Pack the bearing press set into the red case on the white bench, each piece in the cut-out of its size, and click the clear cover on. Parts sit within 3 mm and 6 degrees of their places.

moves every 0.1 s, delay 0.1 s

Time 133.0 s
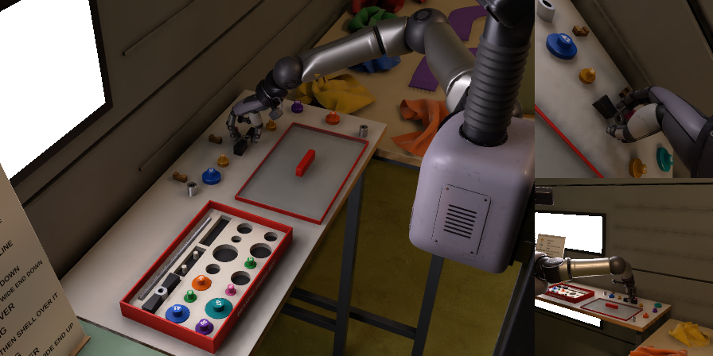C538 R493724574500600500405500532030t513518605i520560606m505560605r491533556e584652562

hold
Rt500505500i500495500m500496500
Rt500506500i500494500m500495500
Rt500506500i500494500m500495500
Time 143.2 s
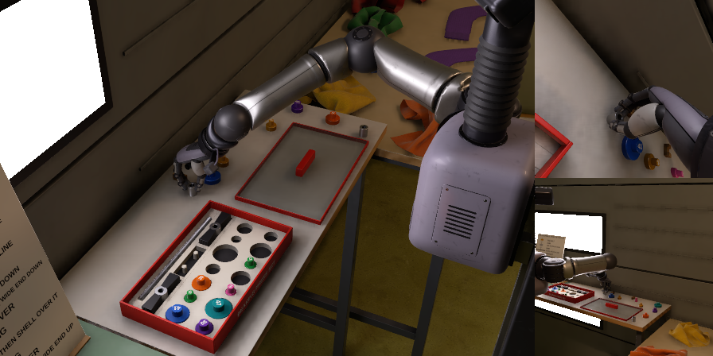C538 R465724529501600500411500545014t513526605i520552606m506553605r491534553e552654547

R500479497r500500498
R501468486500501501500r500500498
R501463473
R502470457500502500500i499496499r500501498
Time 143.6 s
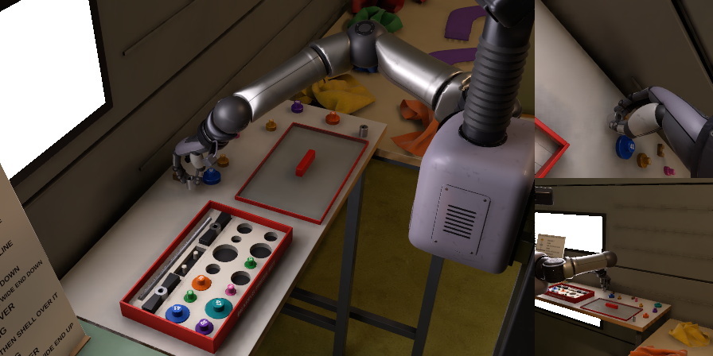C538 R465717527500600500411500545013t513526605i521551606m506553605r491534551e552651547

R502481446e483490482
R502491439500503499500e478496477
R502496436r500501499
R502498436500503500500
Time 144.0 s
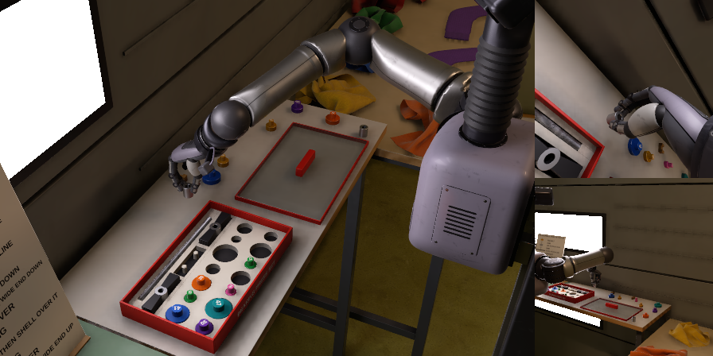C538 R466710509500600500412500547013t513526605i520551606m506553605r491535549e548647542

R503499436
R503500436500502500500t501509498m499495499
R503501437500502500500r500500499
R502505441500502500500t501510497i499495498
